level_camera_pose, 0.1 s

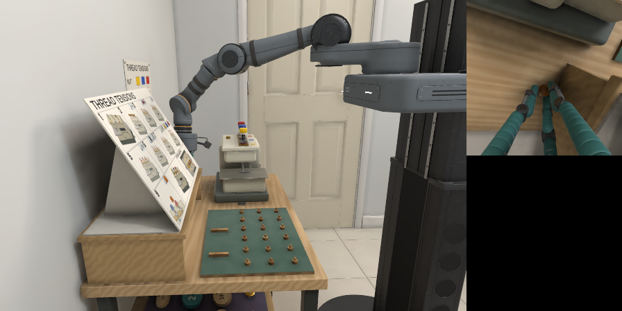R -187 393 993, -4 98 -18, 84 -7 -54, 27. Base. Camera 413, -1 26 96, 100 2 0
R453598498496598482584493446027 B500500500

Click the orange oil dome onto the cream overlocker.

R453599498496598482584493446015
